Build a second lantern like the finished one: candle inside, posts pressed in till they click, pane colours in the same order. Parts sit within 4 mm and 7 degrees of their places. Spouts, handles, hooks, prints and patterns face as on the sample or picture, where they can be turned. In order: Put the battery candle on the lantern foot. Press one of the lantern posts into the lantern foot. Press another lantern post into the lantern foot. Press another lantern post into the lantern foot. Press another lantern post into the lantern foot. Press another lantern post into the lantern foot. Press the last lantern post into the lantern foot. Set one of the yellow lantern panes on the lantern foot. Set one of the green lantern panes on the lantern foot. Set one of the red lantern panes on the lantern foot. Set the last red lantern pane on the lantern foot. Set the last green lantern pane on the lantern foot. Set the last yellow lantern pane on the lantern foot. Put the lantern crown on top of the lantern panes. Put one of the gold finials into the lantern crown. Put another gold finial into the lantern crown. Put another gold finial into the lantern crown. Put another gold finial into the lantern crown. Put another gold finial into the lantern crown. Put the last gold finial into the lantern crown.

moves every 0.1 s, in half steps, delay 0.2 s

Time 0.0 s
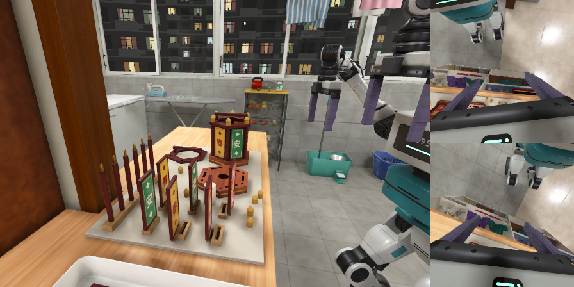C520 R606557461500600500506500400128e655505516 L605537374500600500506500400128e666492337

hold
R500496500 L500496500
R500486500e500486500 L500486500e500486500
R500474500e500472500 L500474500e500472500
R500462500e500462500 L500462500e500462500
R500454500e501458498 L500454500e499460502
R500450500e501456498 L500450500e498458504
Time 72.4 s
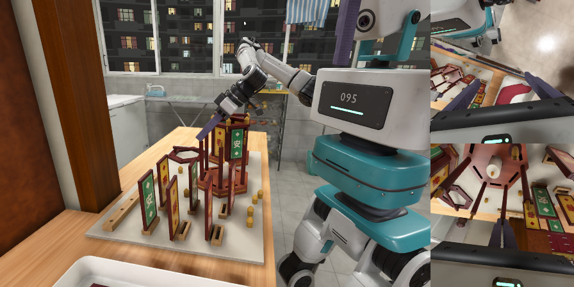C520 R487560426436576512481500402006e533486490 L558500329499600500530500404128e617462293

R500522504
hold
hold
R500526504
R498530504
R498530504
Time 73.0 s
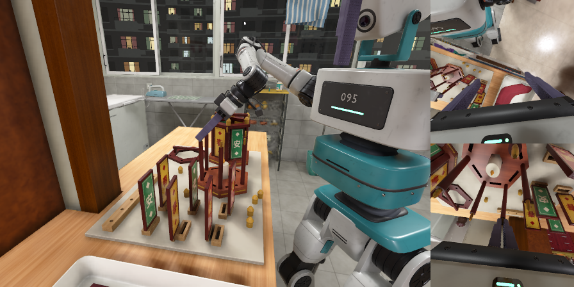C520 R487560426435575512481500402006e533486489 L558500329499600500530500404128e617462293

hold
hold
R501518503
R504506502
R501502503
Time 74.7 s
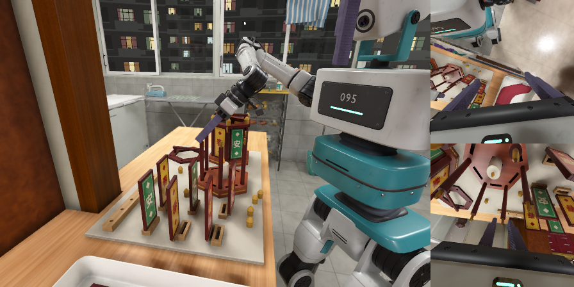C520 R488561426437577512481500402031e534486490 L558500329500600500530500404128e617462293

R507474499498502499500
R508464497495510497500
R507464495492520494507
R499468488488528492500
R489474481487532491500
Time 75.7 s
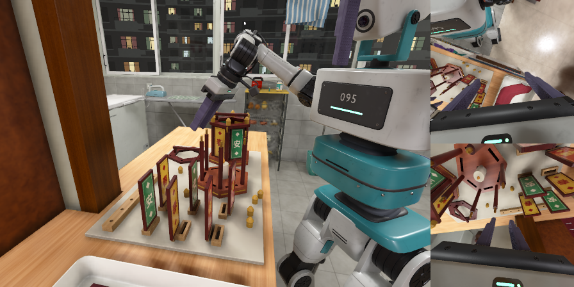C520 R485549420452586520445489417038e532480479 L558500329499600500530500404128e617462293

R472502475487532491500
R472502477486532493500
R472504477486532493500
R472506477484532492500
R472506475484532492500
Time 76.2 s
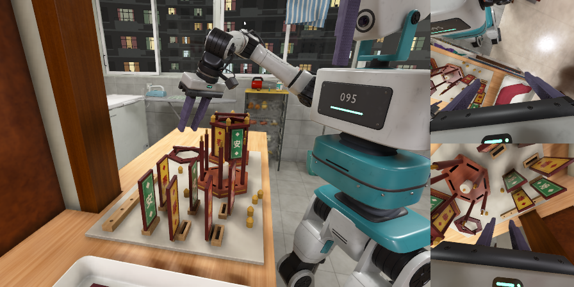C520 R478549414465591522424486437038e528482470 L558500329499600500530500404128e617462293

R472506475487532491500
R472506475487532491500
R473508473486532493500
R473510473486532493500
R472514475487530491500
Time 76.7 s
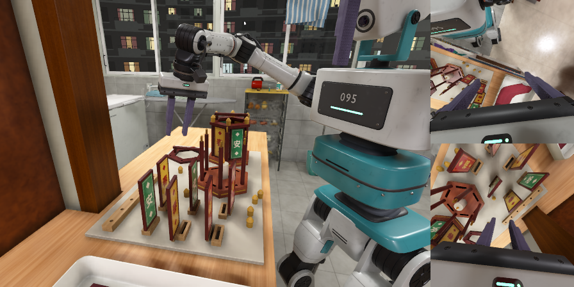C520 R470551406482597517406487469038e523488458 L558500329499600500530500404128e617462293

R474516476487530491500
R476520477486532493500
R478522477486534493500
R481528479486532493500
R486532484486530493500
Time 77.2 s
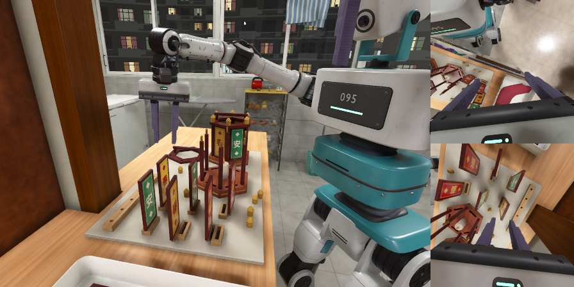C520 R464555400493599509400493497038e521494449 L558500329499600500530500404128e617462293

R491530491489524495500
R497522496493514496500
R501510498496506498500
R500502500
hold
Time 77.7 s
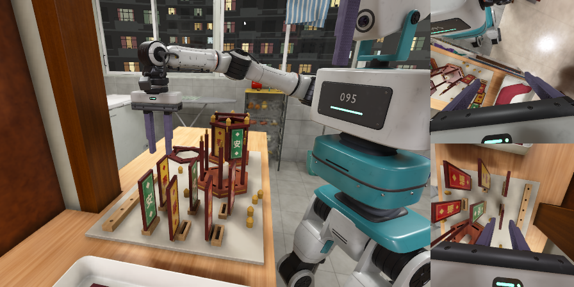C520 R461563397500600500402500519038e519501446 L558500329500600500530500404128e617462293

hold
R500512500
R503526499
R503538499
R502542501
R500534500
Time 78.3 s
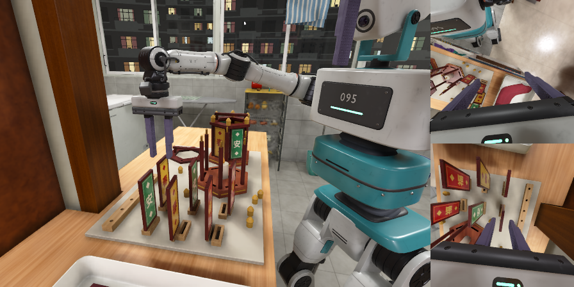C520 R462567397500600500402500519038e518502447 L558500329500600500530500404128e617462293

R500522500e500500500
R500510500e501496498
hold
hold
R500500500500500500462
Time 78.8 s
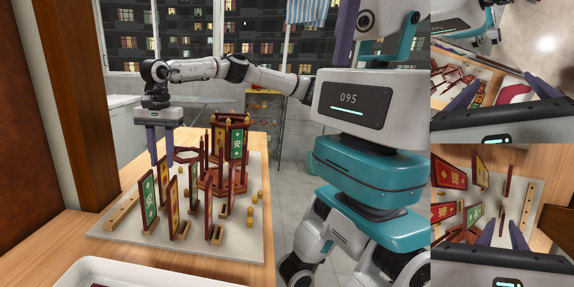C520 R462573397500600500402500518038e517503448 L558500329500600500530500404128e617462293

hold
hold
hold
hold
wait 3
R500498500
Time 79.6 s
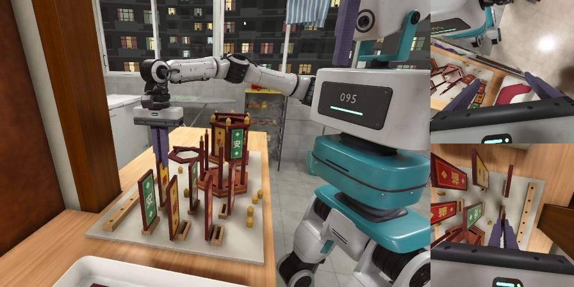C520 R462573397500600500402500518007e518503448 L558500329500600500530500404128e617462293

R500484500
R500464500
R500436500500492500500
R501414498500486500500
R503398499502482501500
R506392501502480501500
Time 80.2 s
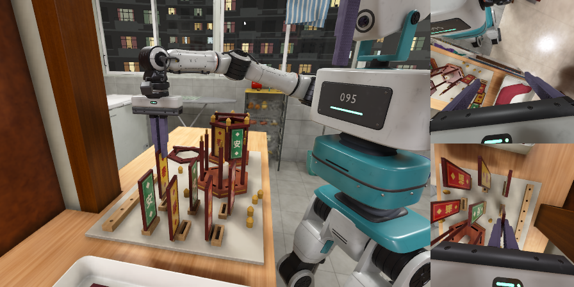C520 R462560397500600499401500513007e519499446 L558500329500600500530500404128e617462293

R516390499500478500500
R530396495500478500500
R550406494500480500500
R569418492501480498500
R585440492501480498500
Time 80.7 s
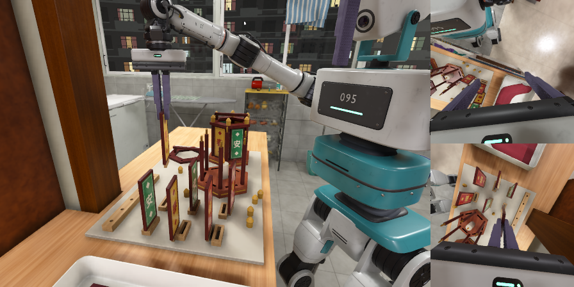C520 R468532396499600500400499493007e525487441 L558500329500600500530500404128e617462293

R599460490501480498500
R608478494501480498500e520462566
R610490500499480497500
R606494516499480497500
R600494537499478497500
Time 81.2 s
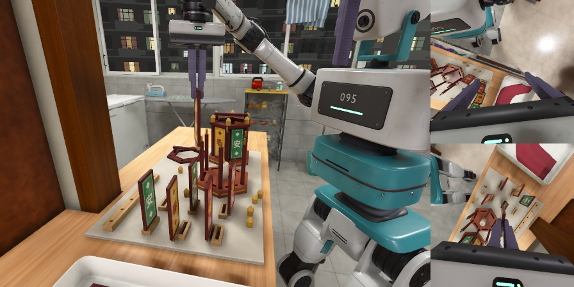C520 R495521395499600500403499474007e530476457 L558500329500600500530500404128e617462293

R585494563499478497500
R564494586499480497500e523504592
R540494601502480496500e528510595
R523498608502480496500e536512592
R515510608501480498500e534524591
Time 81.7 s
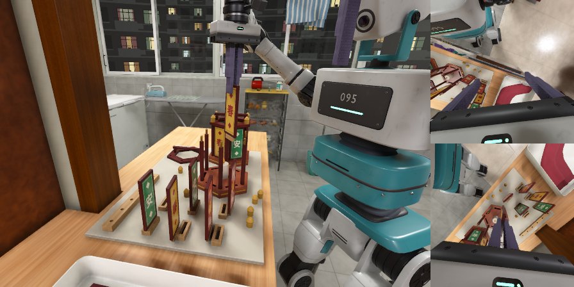C520 R514519410498600499410498457007e535475476 L558500329500600500530500404128e617462293

R509526606501480498500e526542590
R507552593501480498500e520556580
R505576574501478498500e517564572
R502592553503478499500e512562556
R502602532503480499500e508558542
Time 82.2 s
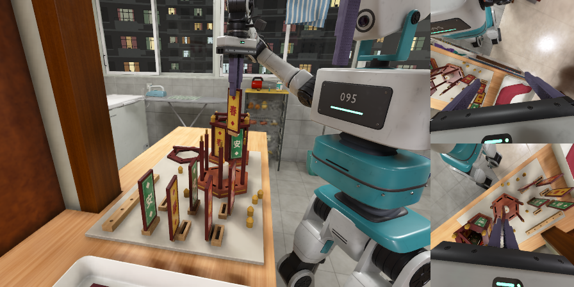C520 R518527437499600499420499440007e543485501 L558500329500600500530500404128e617462293

R499606515500480500500e503552529
R500602504500480500500e501544521
R500588500500484500500e498534513
R500570500500488500500e499526511
R500546500500492500500
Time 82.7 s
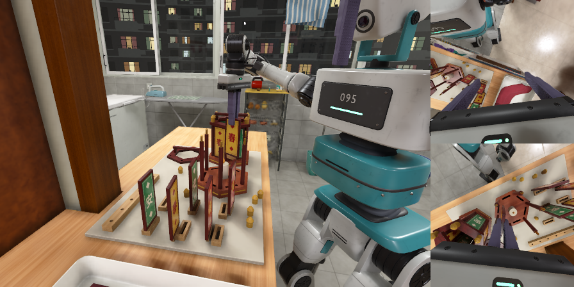C520 R518555444500600501433500426007e545500512 L558500329500600500530500404128e617462293

R500528500
R500514500
R500506500
hold
hold
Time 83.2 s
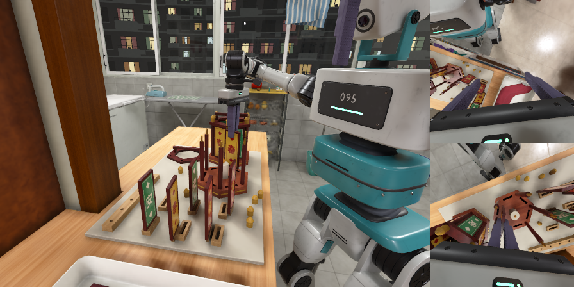C520 R518564443500600501436500423007e544504513 L558500329500600500530500404128e617462293

hold
R509500509
R516500517
R518500518
R515500514
R508502506
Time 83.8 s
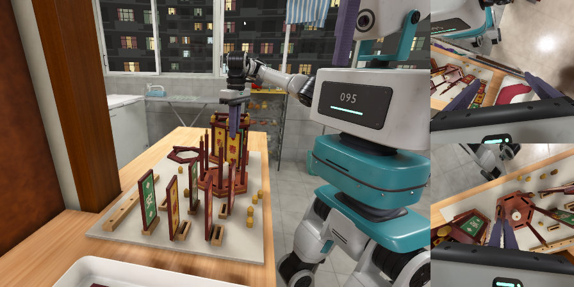C520 R520564446500600500436500423007e547506516 L558500329500600500530500404128e617462293

R502504501
R500508500
R500512500
R500514500
R500514500
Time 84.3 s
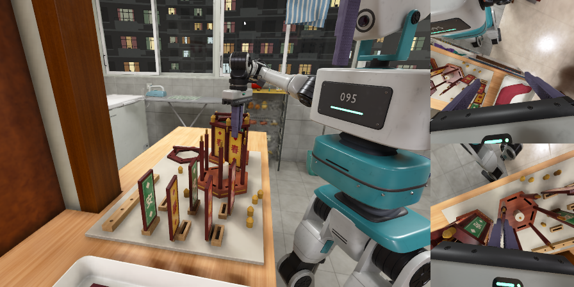C520 R521565447500600501436500423007e548507516 L558500329500600500530500404128e617462293

R500514500
R500512500
hold
R500502500
hold
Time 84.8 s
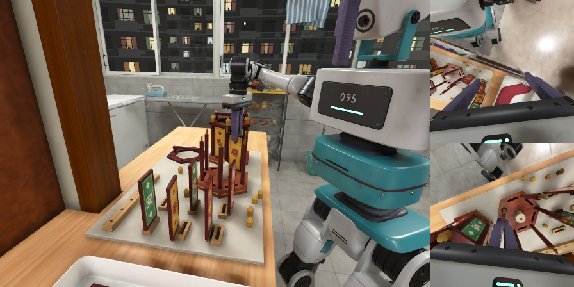C520 R521569447500600501436500423007e548508517 L558500329500600500530500404128e617462293

hold
R500500500500500500517
hold
hold
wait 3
R500492500
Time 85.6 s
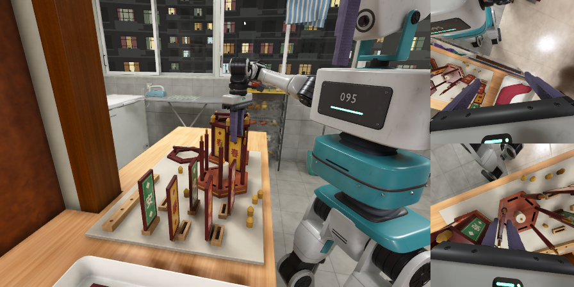C520 R522569447500600501436500423024e548508517 L558500329500600500530500404128e617462293

R500476500
R496452498500508500500
R490428493504520502500e491460482
R476426481505530503514
R458438463507534504500
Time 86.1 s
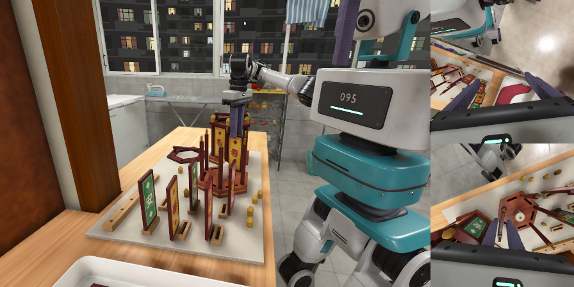C520 R521564447500600500434500424024e548507516 L558500329500600500530500404128e617462293

R442462450508536502500
R433486441508536502500
R432504436505536503500e454462418
R435512433506536505500
R439514431506536505500
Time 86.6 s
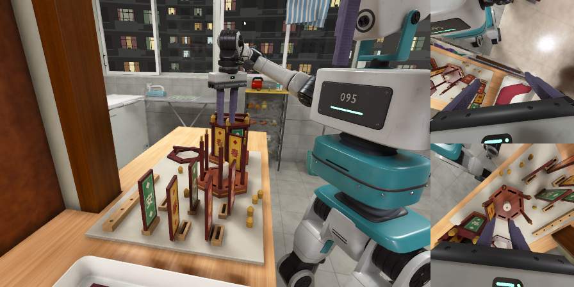C520 R509550437499600507414503449038e537493501 L558500329499600500530500404128e617462293

R444514425507536504500
R450514421507536504500
R459514417506536505500
R465516415504536505500
R467518414504536505500
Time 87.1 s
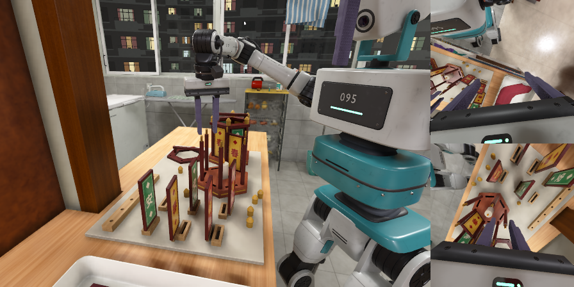C520 R494553417501599515402504481038e526488474 L558500329499600500530500404128e617462293

R472522423504534505500
R477528439504528505500
R484530461504520505500
R493528483503512504500
R497518496499506502500
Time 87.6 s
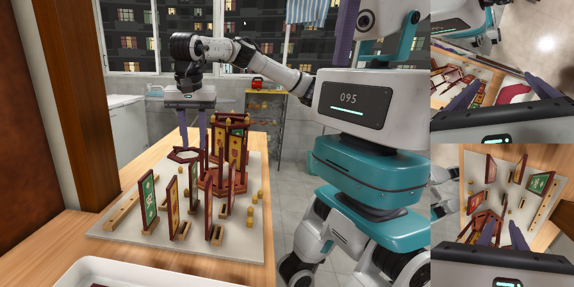C520 R486558396504598520401501513038e522491447 L558500329499600500530500404128e617462293

R499508502
hold
hold
hold
R500512500
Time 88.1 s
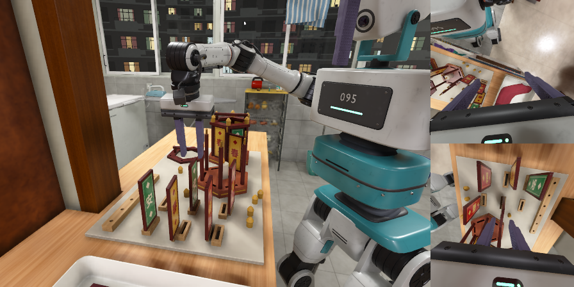C520 R485563394504598520402500519038e521494444 L558500329500600500530500404128e617462293

R501526503
R504538506e495508504
R504542506
R503534504
R501522503
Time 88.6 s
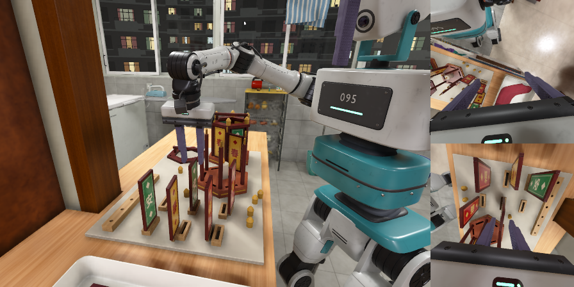C520 R485569394504598520402500519038e521495445 L558500329500600500530500404128e617462293

R500510500
hold
hold
R500500500500500500462
hold
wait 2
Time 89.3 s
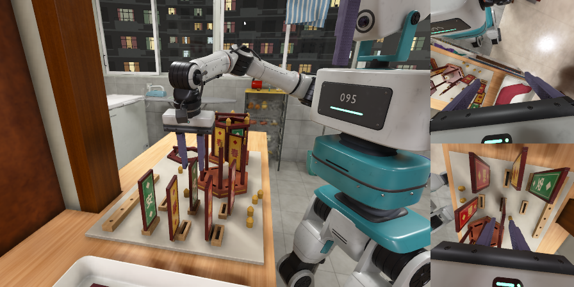C520 R485573395504598520402500519038e520497446 L558500329500600500530500404128e617462293

hold
hold
R500496500
R500484500
R502468501500502500500
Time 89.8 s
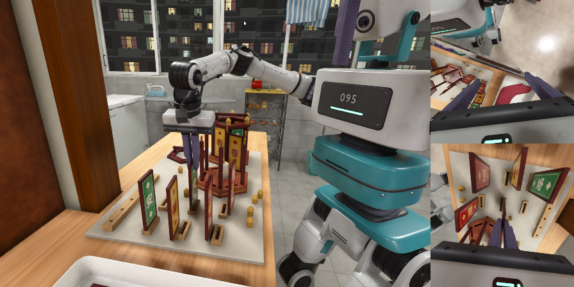C520 R485573395504598520402500519007e520497446 L558500329500600500530500404128e617462293

R516450508500510500500
R530438520502522501500
R547440540500530500500
R558448559501536498500
R551450575501538498500e523462583
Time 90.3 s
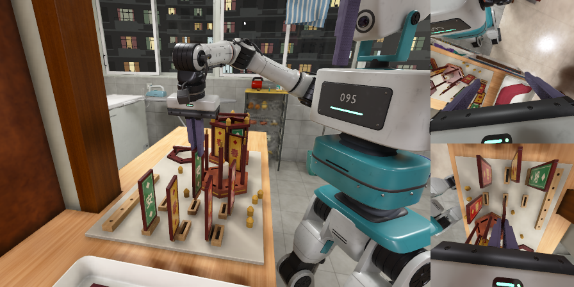C520 R491560399506598519405499532007e523489453 L558500329500600500530500404128e617462293

R538450584501538498500e528466586
R529450589499538497500
R524452590501538498500
R520456593501538498500
R517466594501538498500
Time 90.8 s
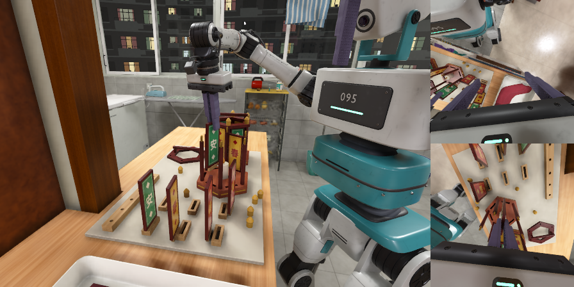C520 R501547419512598516420500561007e528482472 L558500329500600500530500404128e617462293

R517490590501536498500
R515520581503534499500e532518570
R511556562503534499500e523526556
R507578539501532498500
R503580520500528500500
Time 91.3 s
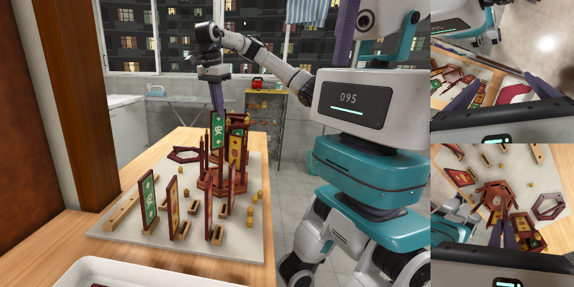C520 R506545442517598511446500584007e538484494 L558500329500600500530500404128e617462293

R501566507500524500500
R502546501500516500500
R500528500
R500514500
R500506500
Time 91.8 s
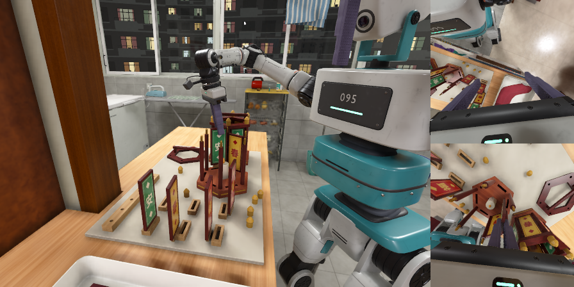C520 R507563446520598507465500594007e538492501 L558500329500600500530500404128e617462293

hold
hold
hold
R495500511
R491500522
R492502525
